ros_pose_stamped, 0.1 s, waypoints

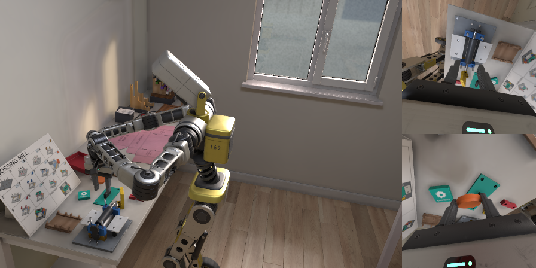R 493 104 76, -22 24 -95, -74 -67 0, 53. L 330 370 229, 0 -2 -100, 100 0 0, 40. Base. Camera -282 1430 1072, 19 -88 -44, -97 -24 6
right_pose: {position: {x: 0.4933, y: 0.1038, z: 0.0761}, orientation: {x: -0.903, y: 0.398, z: 0.149, w: 0.067}}
right_gripper: {position: 0.0527}
left_pose: {position: {x: 0.3298, y: 0.3699, z: 0.2288}, orientation: {x: 0.706, y: 0.708, z: -0.006, w: 0.005}}
left_gripper: {position: 0.0403}
base: {forward: 0.0000, left: 0.0000, turn_left: 0.000}

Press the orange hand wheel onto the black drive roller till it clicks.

right_pose: {position: {x: 0.4824, y: 0.1100, z: 0.0797}, orientation: {x: -0.938, y: 0.324, z: 0.115, w: 0.041}}
right_gripper: {position: 0.0417}
left_pose: {position: {x: 0.3298, y: 0.3699, z: 0.2288}, orientation: {x: 0.706, y: 0.708, z: -0.009, w: 0.007}}
left_gripper: {position: 0.0413}
